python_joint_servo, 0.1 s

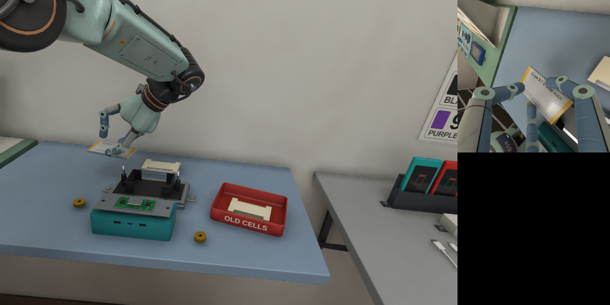R joints 26 43 63 43 84 60, 572 -112 969, 9 65 -76, -11 -75 -65, 45, tips 0 -25 144, 31 13 146, -30 13 146. Torso joints 221. Camera -53 -348 1275, 90 -7 -44, -2 -99 12
arm.servo_j([0.455, 0.743, 1.098, 0.747, 1.459, 1.042])
arm.gripper.move(0.045)
arm.move_thumb(0.000, -0.025, 0.144)
arm.move_index(0.031, 0.013, 0.146)
arm.move_middle(-0.030, 0.013, 0.146)
torso.move(0.221)

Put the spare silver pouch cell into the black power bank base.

arm.servo_j([0.539, 0.812, 0.975, 0.707, 1.587, 0.971])
arm.gripper.move(0.030)
arm.move_thumb(0.000, -0.026, 0.144)
arm.move_index(0.019, 0.011, 0.143)
arm.move_middle(-0.019, 0.011, 0.143)
